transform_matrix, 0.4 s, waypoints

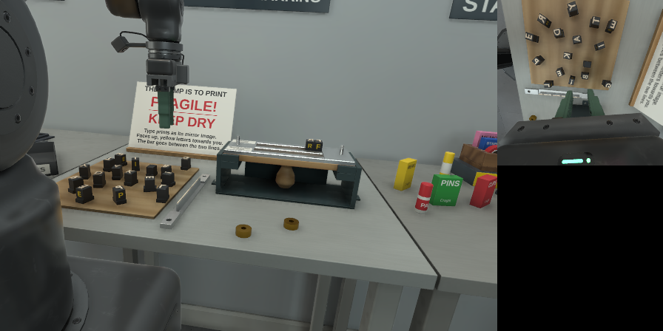R 532 20 133, 0 -1 -100, 99 15 0, 27. Base. Camera -85 -207 251, 95 8 -31, 10 -99 6
matrix: -0.152 0.988 0.002 0.532 0.988 0.152 -0.007 0.020 -0.007 0.001 -1.000 0.133; gripper: 0.027
base: 0.000 0.000 0.000

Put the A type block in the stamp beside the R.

matrix: -0.216 0.976 -0.003 0.519 0.976 0.216 0.000 0.118 0.001 -0.003 -1.000 0.059
